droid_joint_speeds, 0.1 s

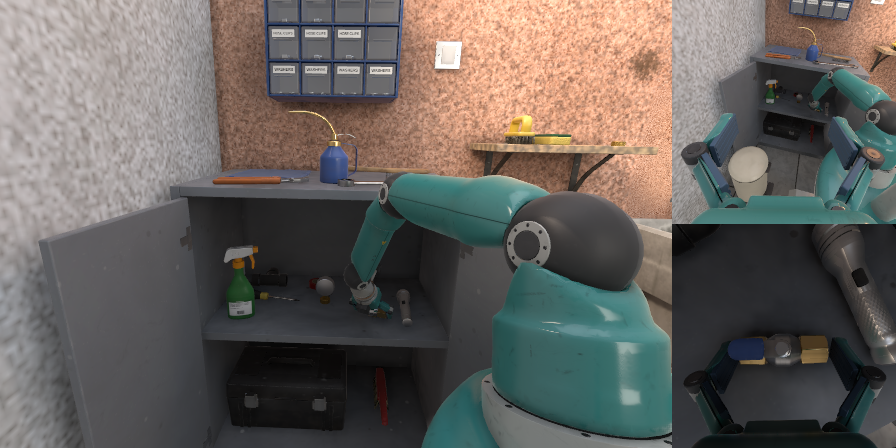R joints 70 66 68 80 -32 133, 183 -798 498, -26 -59 -77, -91 41 0, 96. L joints 10 -7 135 70 72 55, 344 73 1055, 19 -98 -11, -98 -20 6, 96. Torso joints 400. Camera 278 112 1018, 3 -97 -26, -100 -4 2

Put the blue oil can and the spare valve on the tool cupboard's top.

[0.00, 0.01, -0.02, 0.04, 0.00, -0.04, 0.25, 0.00, 0.00, 0.00, 0.00, 0.00, 0.00, 0.00, 0.000]
